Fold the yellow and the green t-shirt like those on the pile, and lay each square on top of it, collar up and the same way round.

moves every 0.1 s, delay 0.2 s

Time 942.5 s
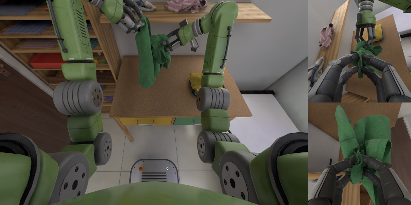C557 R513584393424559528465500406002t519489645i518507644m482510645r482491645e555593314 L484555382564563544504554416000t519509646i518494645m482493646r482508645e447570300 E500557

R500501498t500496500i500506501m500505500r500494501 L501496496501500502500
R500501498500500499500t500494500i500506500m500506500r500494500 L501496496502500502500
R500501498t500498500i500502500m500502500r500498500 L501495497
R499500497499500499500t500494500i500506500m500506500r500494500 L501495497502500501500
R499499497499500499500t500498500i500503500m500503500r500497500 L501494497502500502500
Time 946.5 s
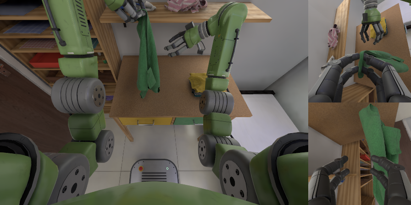C557 R520585389427562530461500408054t519465647i518535647m482535647r482465647e557594310 L485544378554566553501562422000t519509646i518494645m482493646r482508645e450564298 E500557

hold
hold
hold
hold
hold
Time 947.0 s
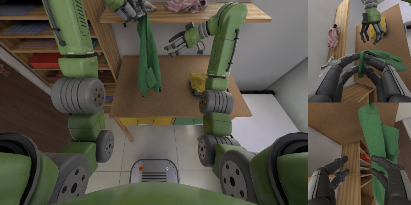C557 R520585389427562530461500408054t519465647i518535647m482535647r482465647e557594310 L485544378554566553501562422000t519509646i518494645m482493646r482508645e450564298 E500557

hold
hold
hold
hold
hold
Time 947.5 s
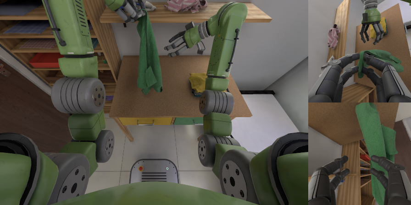C557 R520585389427562530461500408054t519465647i518535647m482535647r482465647e557594310 L485544378554566553501562422000t519509646i518494645m482493646r482508645e450564298 E500557

hold
hold
hold
hold
hold
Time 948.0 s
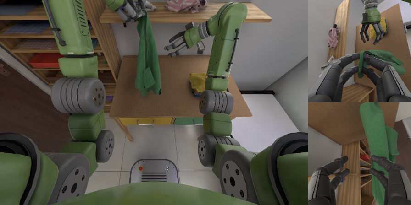C557 R520585389427562530461500408054t519465647i518535647m482535647r482465647e557594310 L485544378554566553501562422000t519509646i518494645m482493646r482508645e450564298 E500557

hold
hold
hold
hold
hold
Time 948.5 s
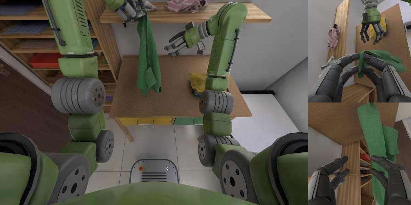C557 R520585389427562530461500408054t519465647i518535647m482535647r482465647e557594310 L485544378554566553501562422000t519509646i518494645m482493646r482508645e450564298 E500557

hold
hold
hold
hold
hold
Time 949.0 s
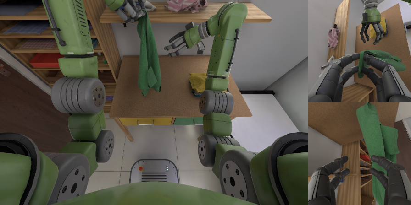C557 R520585389427562530461500408054t519465647i518535647m482535647r482465647e557594310 L485544378554566553501562422000t519509646i518494645m482493646r482508645e450564298 E500557

hold
hold
hold
hold
hold
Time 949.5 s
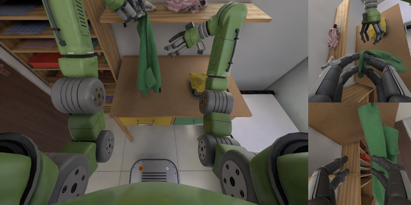C557 R520585389427562530461500408054t519465647i518535647m482535647r482465647e557594310 L485544378554566553501562422000t519509646i518494645m482493646r482508645e450564298 E500557

hold
hold
hold
hold
hold
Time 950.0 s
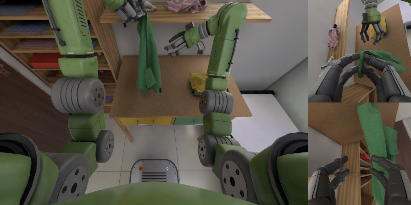C557 R520585389427562530461500408054t519465647i518535647m482535647r482465647e557594310 L485544378554566553501562422000t519509646i518494645m482493646r482508645e450564298 E500557

hold
hold
hold
hold
hold
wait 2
